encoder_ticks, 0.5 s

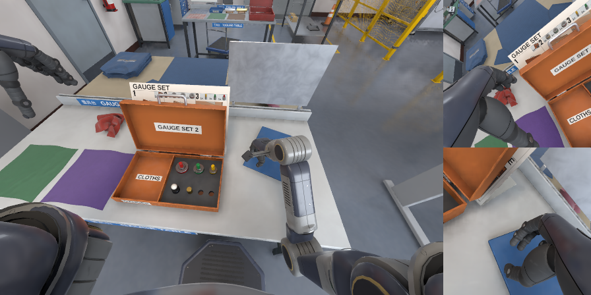R joints 0 18 -15 115 4 -96 2, 456 -100 92, 0 0 -100, 96 27 0, 29, tips 15 24 124, 24 68 125, 7 69 125, -10 40 66, -22 39 59. L joints 89 99 -38 98 99 -103 15, 368 399 413, 0 0 -100, -100 0 0, 96, tips 15 12 123, 21 -106 124, 4 -106 125, -13 -107 122, -28 -104 102. Torso joints 552. Base. Head 5 52. Camera 107 8 606, 61 5 -79, 9 -100 0
2045,2257,1877,3361,2098,954,2074,29,15,24,124,24,68,125,7,69,125,-10,40,66,-22,39,59,3063,3170,1614,3159,3169,870,2222,96,15,12,123,21,-106,124,4,-106,125,-13,-107,122,-28,-104,102,552,0,0,2048,2105,2640

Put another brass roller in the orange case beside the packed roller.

2143,2367,1937,3194,2186,1004,1953,29,15,24,124,24,68,125,7,68,125,-10,41,65,-21,39,60,3063,3170,1615,3158,3170,870,2222,96,15,12,123,21,-106,124,4,-106,125,-13,-107,122,-28,-104,102,551,0,0,2048,2105,2640
